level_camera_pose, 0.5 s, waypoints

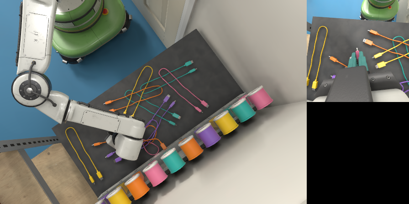R -165 1076 6, -40 86 31, 62 0 79, 10. Base. Camera 1124, 0 100 10, 100 0 0
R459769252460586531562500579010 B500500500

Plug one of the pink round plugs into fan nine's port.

R462767250475586544587500550000
